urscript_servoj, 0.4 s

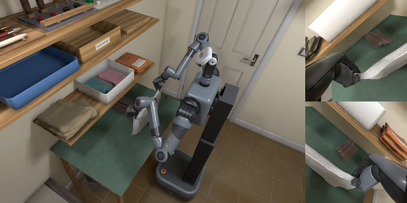R joints -59 140 49 144 56 -53 102, 416 -136 285, -16 0 -99, 99 -1 -16, 0, tips 16 33 123, 24 49 124, 6 48 125, -13 48 121. L joints 1 40 -12 144 29 -103 38, 423 228 286, -16 0 -99, -99 3 16, 0, tips 16 -40 123, 24 -57 125, 6 -56 125, -13 -49 121. Torso joints 747. Base. Camera -58 998 1365, 29 -64 -71, -88 -47 7
servoj([-1.0368, 2.4379, 0.8548, 2.5135, 0.9794, -0.9186, 1.7786]) # right
rq_move(255) # right
set_thumb([0.016, 0.033, 0.123]) # right
set_index([0.024, 0.049, 0.124]) # right
set_middle([0.006, 0.048, 0.125]) # right
set_ring([-0.013, 0.048, 0.121]) # right
servoj([0.0113, 0.6903, -0.2055, 2.5207, 0.5098, -1.7972, 0.6627]) # left
rq_move(255) # left
set_thumb([0.016, -0.040, 0.123]) # left
set_index([0.024, -0.057, 0.125]) # left
set_middle([0.006, -0.056, 0.125]) # left
set_ring([-0.013, -0.049, 0.121]) # left
set_torso([0.747])
set_base([0.000, 0.000, 0.0000])

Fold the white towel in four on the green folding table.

servoj([-1.0336, 2.4333, 0.8526, 2.5115, 0.9924, -0.9106, 1.7668]) # right
set_thumb([0.021, 0.065, 0.109]) # right
set_index([0.022, 0.028, 0.115]) # right
set_middle([0.006, 0.038, 0.119]) # right
servoj([0.0187, 0.6835, -0.2085, 2.5183, 0.5114, -1.8088, 0.6637]) # left
set_thumb([0.021, -0.071, 0.107]) # left
set_index([0.022, -0.036, 0.115]) # left
set_middle([0.006, -0.044, 0.119]) # left
set_base([0.000, 0.000, -0.0002])
